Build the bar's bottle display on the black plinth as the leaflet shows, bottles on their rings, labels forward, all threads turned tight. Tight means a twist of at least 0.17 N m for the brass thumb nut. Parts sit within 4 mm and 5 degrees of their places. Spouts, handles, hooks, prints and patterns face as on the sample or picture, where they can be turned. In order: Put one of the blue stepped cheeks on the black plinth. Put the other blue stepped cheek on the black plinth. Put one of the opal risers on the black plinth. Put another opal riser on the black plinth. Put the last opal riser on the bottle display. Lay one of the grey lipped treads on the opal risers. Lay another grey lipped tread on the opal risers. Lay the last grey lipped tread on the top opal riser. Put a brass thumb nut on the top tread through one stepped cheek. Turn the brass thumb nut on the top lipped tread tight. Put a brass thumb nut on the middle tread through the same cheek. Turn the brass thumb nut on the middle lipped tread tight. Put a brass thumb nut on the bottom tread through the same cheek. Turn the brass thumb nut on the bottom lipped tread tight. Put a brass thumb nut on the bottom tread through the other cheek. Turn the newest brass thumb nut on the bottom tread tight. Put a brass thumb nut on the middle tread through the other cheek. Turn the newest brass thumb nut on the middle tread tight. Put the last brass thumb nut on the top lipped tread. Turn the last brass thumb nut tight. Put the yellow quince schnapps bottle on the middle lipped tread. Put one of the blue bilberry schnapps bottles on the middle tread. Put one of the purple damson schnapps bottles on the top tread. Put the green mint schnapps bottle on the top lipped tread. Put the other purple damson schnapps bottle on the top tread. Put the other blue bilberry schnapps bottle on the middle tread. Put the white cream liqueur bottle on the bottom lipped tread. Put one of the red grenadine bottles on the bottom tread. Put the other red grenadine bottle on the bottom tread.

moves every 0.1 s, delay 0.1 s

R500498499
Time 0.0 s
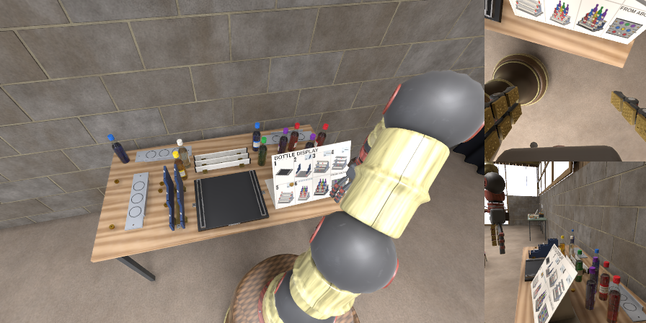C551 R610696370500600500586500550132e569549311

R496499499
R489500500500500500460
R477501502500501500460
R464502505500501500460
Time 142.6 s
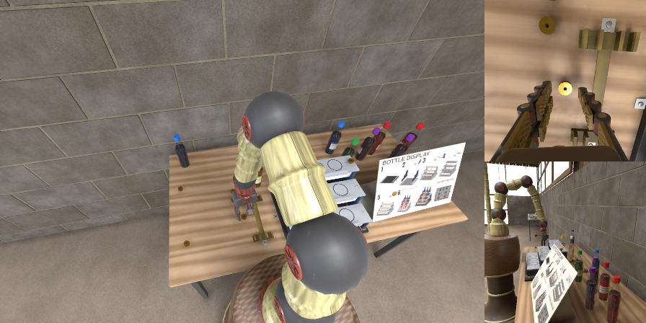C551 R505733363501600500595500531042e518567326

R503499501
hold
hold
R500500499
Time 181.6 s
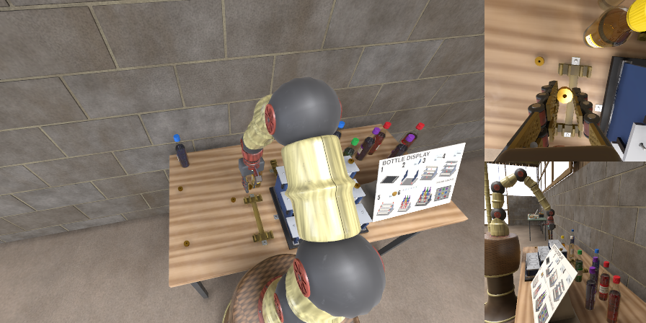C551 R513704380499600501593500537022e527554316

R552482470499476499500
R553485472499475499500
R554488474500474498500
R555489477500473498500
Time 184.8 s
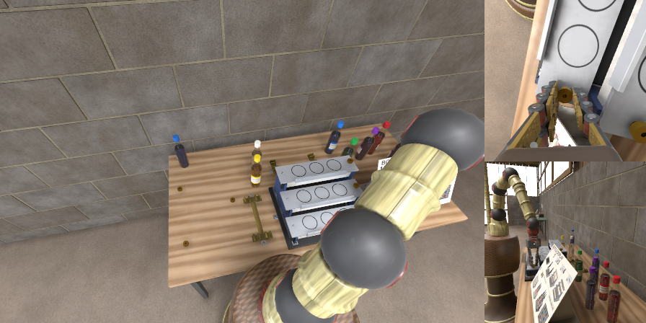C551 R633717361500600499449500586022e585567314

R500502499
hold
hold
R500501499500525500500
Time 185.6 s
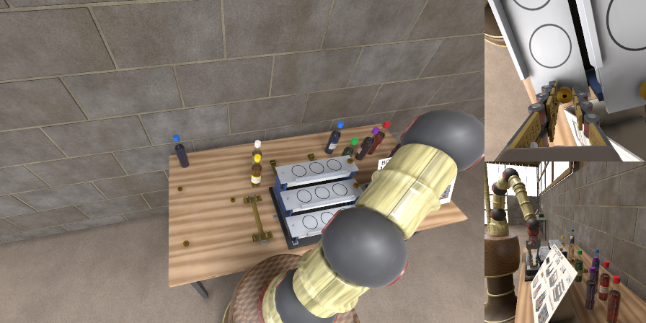C551 R634718362499600500514500599022e587568315

R501501498500562500500
R501501498500562499500
R501501498500562499500
R501501498500562500500
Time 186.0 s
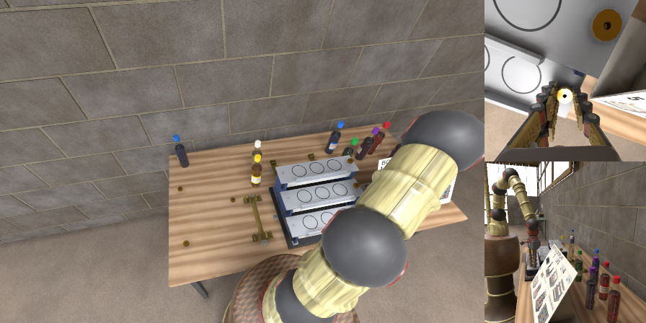C551 R634718361500600500591500541022e587568315

R501500497500562500500
R501500497500562499500
R501500497500562500500
R500500497500562500500
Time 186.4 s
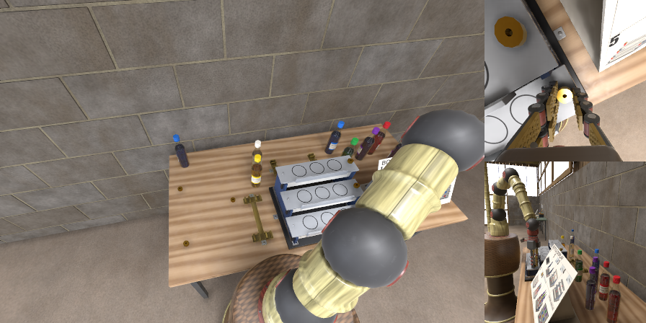C551 R634718361499600500589501454022e587568314

R500500497500562499500
R500500497500562500500
R500500497500562500500
R500500497499562500500
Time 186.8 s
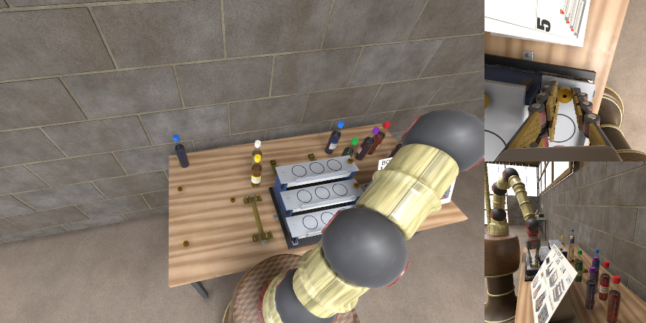C551 R634718361499600500530500405022e587567314

R500500497499562500500
R499500497500562499500
R499500498500562499500
R499500498499562500500
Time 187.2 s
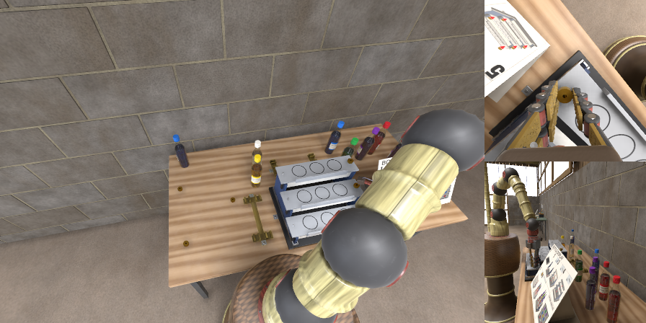C551 R634718361500600500444500417022e587567314

R499500498500562500500
R499500498500562500500
R500500498500562500500
R500500499500562500500
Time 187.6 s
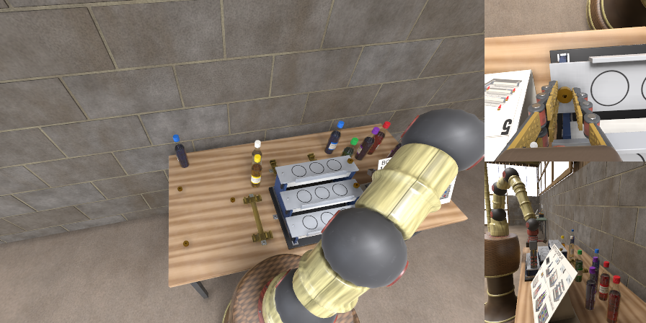C551 R634718361500600500400500492022e586567314

R500500499500558500500
R500500499500537500500
R500500498500515500500
hold
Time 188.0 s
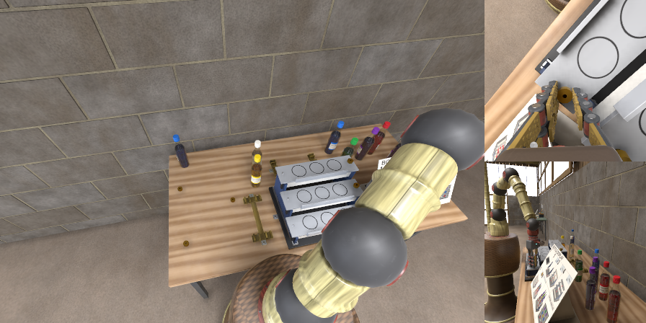C551 R634718361500600500416500555022e587567315

hold
R499500498500500500511
Re500506501
hold
hold
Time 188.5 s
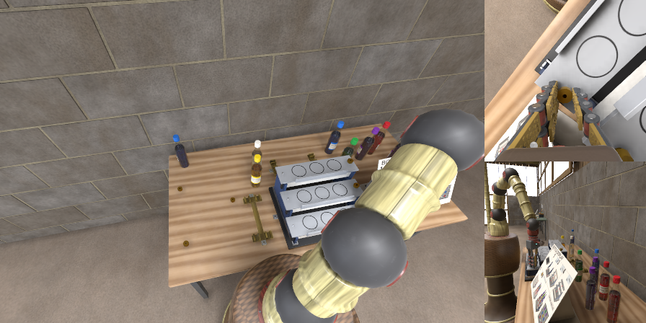C551 R634718361500600500417500556022e586567315

hold
R500499499
R500498499500496500500
R499498498500475500500
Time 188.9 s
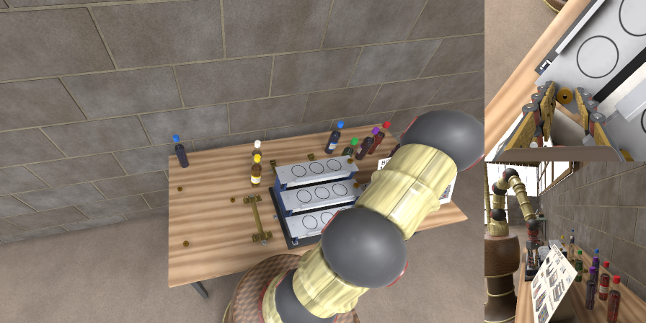C551 R634719361500600500416500554033e586568315

R499498498500452500500
R499499498500441500500
R500499498500439500500
R500498498500439500500
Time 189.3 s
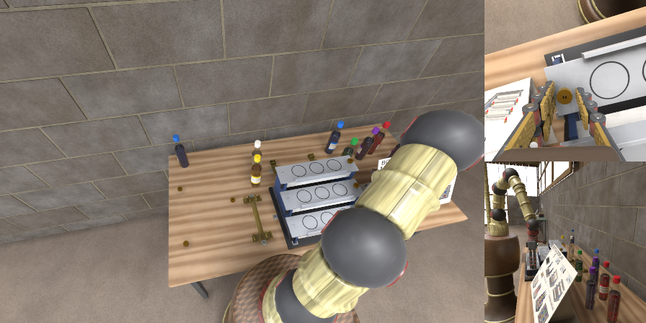C551 R633719361500600500400500490033e586568315

R500498498500439500500
R500498498500439501500
R500498498500439501500
R501498498500439500500
